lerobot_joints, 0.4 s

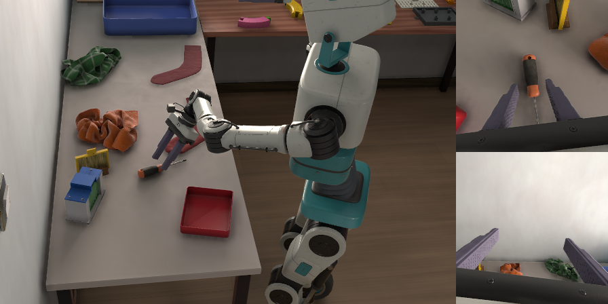R joints 26 52 39 139 -105 82 19, 434 -329 546, 95 30 -7, 30 -95 -3, 128. L joints 71 -4 -96 59 -137 92 117, 577 54 43, 39 43 -82, 74 -67 0, 54. Torso joints 390. Base. Camera 19 1519 1403, 16 -75 -64, -96 -27 7
{"right_j1.pos": 26.2, "right_j2.pos": 52.2, "right_j3.pos": 38.7, "right_j4.pos": 138.9, "right_j5.pos": -105.0, "right_j6.pos": 81.6, "right_j7.pos": 19.2, "right_grip.pos": 100, "left_j1.pos": 70.5, "left_j2.pos": -4.1, "left_j3.pos": -96.0, "left_j4.pos": 58.5, "left_j5.pos": -136.5, "left_j6.pos": 91.6, "left_j7.pos": 116.9, "left_grip.pos": 42, "t1.pos": 390.4, "forward.pos": 0.0, "left.pos": 0.0, "turn_left.pos": 0.0}

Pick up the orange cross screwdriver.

{"right_j1.pos": 26.2, "right_j2.pos": 52.2, "right_j3.pos": 38.7, "right_j4.pos": 138.9, "right_j5.pos": -105.0, "right_j6.pos": 81.6, "right_j7.pos": 19.2, "right_grip.pos": 100, "left_j1.pos": 69.0, "left_j2.pos": -4.0, "left_j3.pos": -96.8, "left_j4.pos": 55.0, "left_j5.pos": -137.4, "left_j6.pos": 87.9, "left_j7.pos": 115.6, "left_grip.pos": 42, "t1.pos": 390.4, "forward.pos": 0.0, "left.pos": 0.0, "turn_left.pos": 0.0}
